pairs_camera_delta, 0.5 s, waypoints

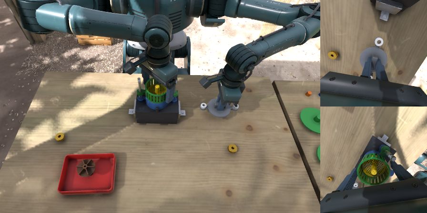R -9 -54 662, -2 59 81, -69 -59 41, 94. L 207 -6 719, -3 58 82, 1 -82 58, 13. Base. Camera 640, 2 -58 -81

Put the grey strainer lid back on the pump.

R: position x=-37 y=-45 z=-84 rotation rx=+0.0 ry=-2.2 rz=-3.1 | L: position x=+2 y=-38 z=-55 rotation rx=+0.1 ry=+0.2 rz=-0.1 grip=-5
